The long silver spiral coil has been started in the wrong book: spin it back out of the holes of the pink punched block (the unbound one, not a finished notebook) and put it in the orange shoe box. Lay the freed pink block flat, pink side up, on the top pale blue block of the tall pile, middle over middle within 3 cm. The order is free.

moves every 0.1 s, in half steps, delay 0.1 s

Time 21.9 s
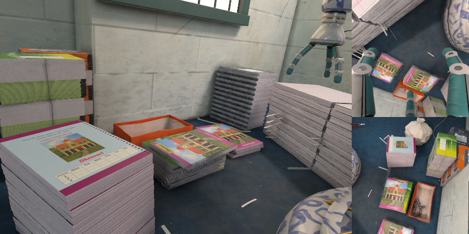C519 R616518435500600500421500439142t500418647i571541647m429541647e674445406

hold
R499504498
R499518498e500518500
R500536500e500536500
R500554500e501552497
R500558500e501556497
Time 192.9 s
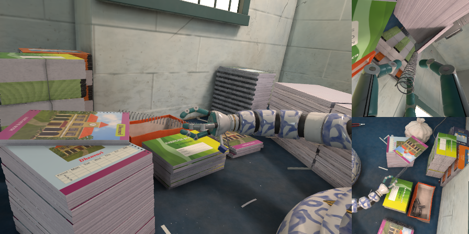C519 R513568428402505483498402479044t500470646i526515646m474515646e630552394

R499498498373506478500
R499496498375506477500
R500498500376506479500e510490515
R500498500376508479500
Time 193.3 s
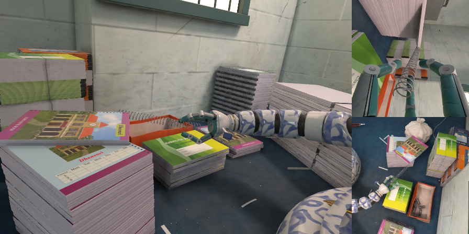C519 R513568427402505482486415551044t500470646i526515646m474515646e631550397

R500500500375508477500
R499498498375508477500
R502498499373506478500e511488519
R501498497371506480500
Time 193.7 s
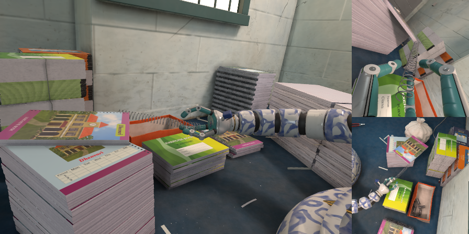C519 R513568428402506483482473595044t500470646i526515646m474515646e633549399

R501500497370506478500
R500500500369508476500e510486518
R500500500369508476500
R500500500368508477500
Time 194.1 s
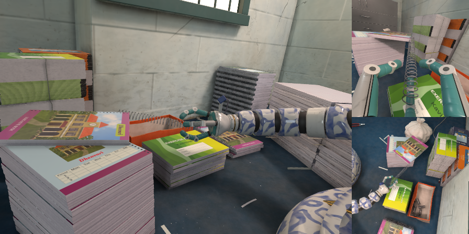C519 R513568427402505482487548587044t500470646i526515646m474515646e634547402

R500500500368508477500e506484520
R500498500368508477500
R498498501369506476500
R497496499369506476500
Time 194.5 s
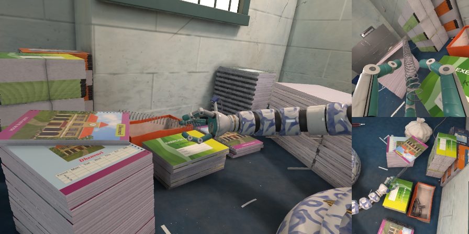C519 R514569428402505483500596527044t500470646i526515646m474515646e636544406

R499498498370506478500e505482521
R501498497369508476500
R501500497370508478500
R500498500372508477500
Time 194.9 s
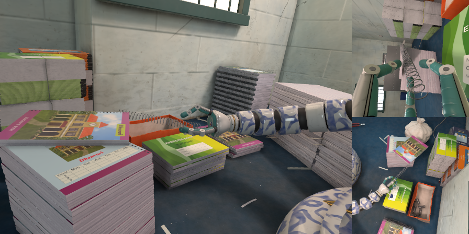C519 R513568427402505482513587453044t500470646i526515646m474515646e636541409

R500498500376508479500
R498498501380506478500
R498498501381506480500
R500498500381506480500
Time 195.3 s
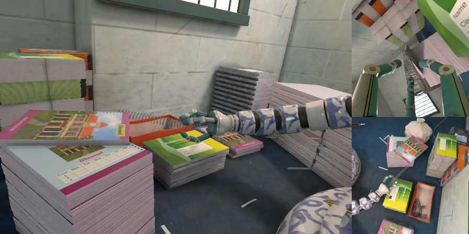C519 R513568427402505483518523404044t500470646i526515646m474515646e637539411

R500500500380506478500
R500500500405506483500
R499498498442502489500
hold
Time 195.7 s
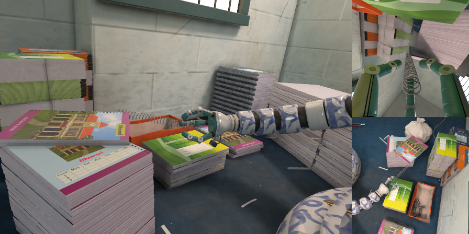C519 R513568428402505483515468406044t500470646i526515646m474515646e637539411

R500498500494500499500
hold
hold
Rt500506500i494497500m506497500
Rt500511500i490494500m510494500
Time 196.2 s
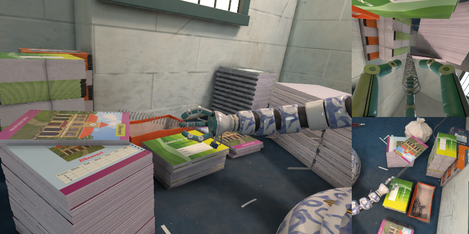C519 R513568428402505483514463408044t500470646i526515646m474515646e637539411

Rt500506500i495497500m505497500
Rt500504499i494497498m506497498
Rt500503500i497498500m503498500
Rt500504499i494497498m506496498
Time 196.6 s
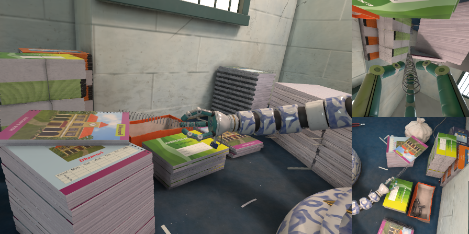C519 R513568428402505483514463408026t500478646i518511646m482511646e637539411

Rt500508497i489494495m511494495
hold
Rt500507497i492495496
R499498498t500507497m506496497
R499494498e500506493
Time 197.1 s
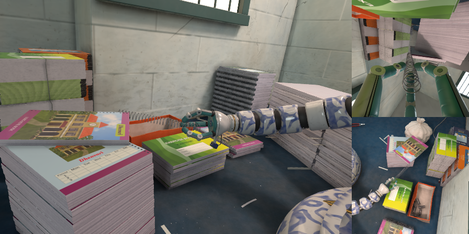C519 R513568428402505483514463408019t500481646i515509645m487508644e637539411

R502484499499500503500i492494496m504496499
R503474501501500504500
R502466499499500506500
R502466499499500506500
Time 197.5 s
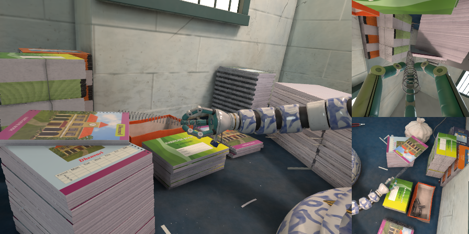C519 R514566428402504483514463408019t500481646i515509645m486508645e638539410

R500468500499500506500
R501476502510498508500i494495497m506496497
R501486502548498513500
R503494501590500518500
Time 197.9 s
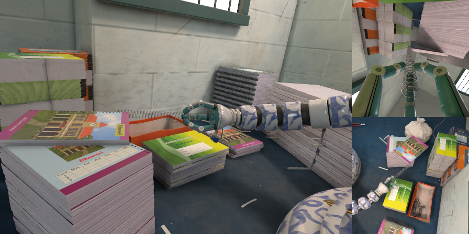C519 R514561428402501483516466408019t500481646i514508645m485508646e639538410

R503498501622500522500
R502498499632500523500t500509496i493493496m509495495e497518478
R503500501635500523500t500510495i492492495m511494494
R502498499635500523500t500511495i490492494m512494493
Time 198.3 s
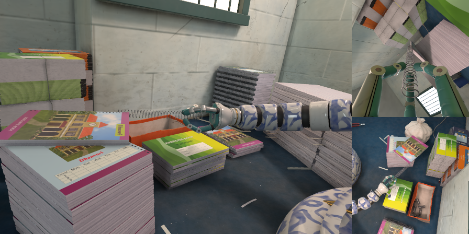C519 R514561428402501483516542411019t500481645i514508645m485508645e638542406

R502498499636500525500e492520479
R502496499636498525500i491493495m512493493
R502498499634498524500
R501498502631500524500
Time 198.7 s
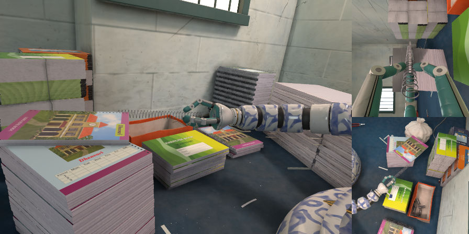C519 R515561428402500483506595469018t500481645i514508644m485508645e637545403

R501498502631500524500e489516481
R503500501630500522500
R502500499630498522500
R502500499630498522500
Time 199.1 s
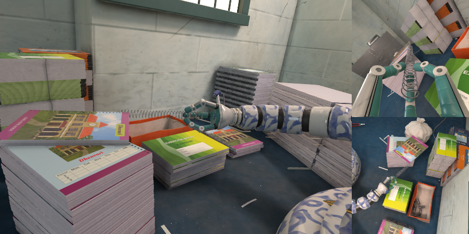C519 R515560428401500483494594534018t500481645i514508644m485508645e636547400

R502500499630498522500e488512486
R503500501630500522500
R503500501627500522500
R502498499627500522500
